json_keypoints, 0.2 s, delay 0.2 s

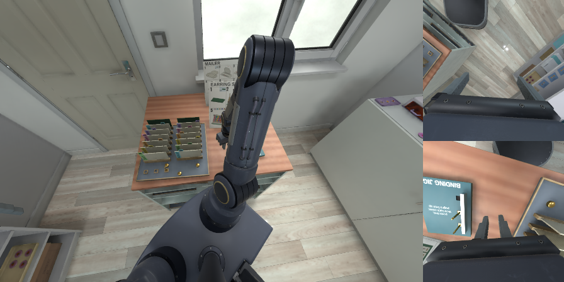R 249 -407 94, 0 0 -100, 34 94 0, 22. L 471 358 301, 0 0 -100, 0 100 0, 110. Base. Head -46 56. Camera 22 -51 756, 39 -40 -83, -72 -69 0
{"right": {"points": [249.3, -406.0, 214.3, 242.2, -426.1, 94.3, 256.5, -386.9, 94.2]}, "left": {"points": [471.4, 357.6, 420.7, 471.2, 422.7, 300.7, 471.2, 292.7, 300.6]}, "base": [0.0, 0.0, 0.000], "head": [-0.803, 0.975]}

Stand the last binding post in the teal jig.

{"right": {"points": [282.9, -316.1, 216.3, 276.3, -335.5, 96.2, 290.8, -296.3, 96.4]}, "left": {"points": [471.2, 357.7, 420.7, 471.1, 422.7, 300.7, 471.1, 292.7, 300.7]}, "base": [0.1, 0.0, 0.000], "head": [-0.802, 0.975]}
